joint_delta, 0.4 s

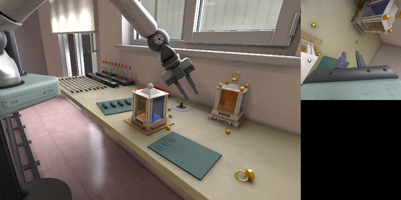R joints -26 45 -11 91 -1 9 -83, 718 193 883, 59 7 -80, 78 21 60, 29. Torso joints 497. Base. Camera 715 -400 1052, -23 91 -33, 96 26 5

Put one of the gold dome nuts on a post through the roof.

R429627384348454534352500 T501 B500500500
